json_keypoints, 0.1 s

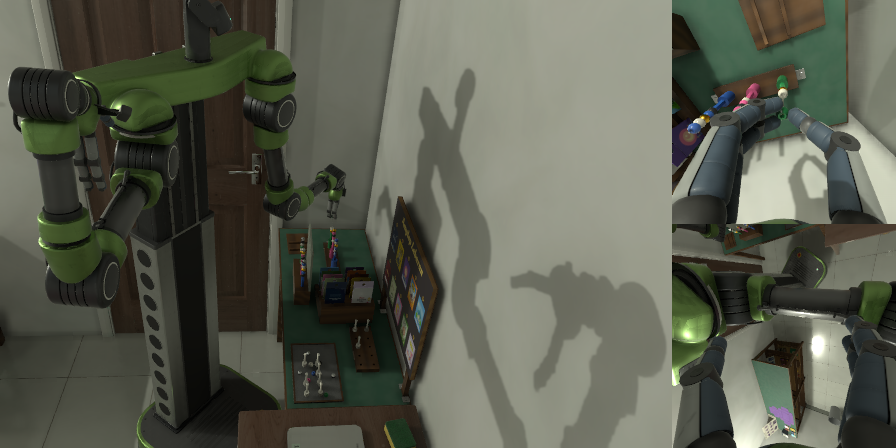R 188 -404 1668, -23 36 -90, 56 -71 -42, 126, tips 0 -75 146, 12 74 147, -12 74 147. L 43 712 906, 0 0 -100, -32 95 0, 6, tips 0 13 145, 12 -10 146, -12 -11 146. Base. Camera 1021 -940 2165, -42 71 -56, 83 55 9
{"right": {"points": [215.5, -447.2, 1777.0, 147.2, -352.0, 1699.5, 229.7, -455.3, 1637.4], "thumb": [0.0, -74.8, 145.6], "index": [11.5, 73.6, 146.7], "middle": [-11.5, 73.6, 146.7]}, "left": {"points": [43.4, 711.7, 1025.5, 39.0, 724.4, 905.6, 47.4, 699.9, 905.5], "thumb": [0.0, 12.8, 145.3], "index": [11.5, -9.8, 146.4], "middle": [-11.5, -10.6, 146.4]}, "base": [0.0, 0.0, 0.000]}

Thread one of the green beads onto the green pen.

{"right": {"points": [215.5, -447.1, 1777.0, 147.2, -351.8, 1699.6, 229.7, -455.2, 1637.5]}, "left": {"points": [41.9, 713.2, 1018.5, 37.9, 724.5, 898.5, 45.4, 702.6, 898.5], "thumb": [0.0, 11.0, 144.7], "index": [11.5, -8.7, 145.9], "middle": [-11.5, -9.9, 145.9]}, "base": [0.1, 0.0, 0.000]}
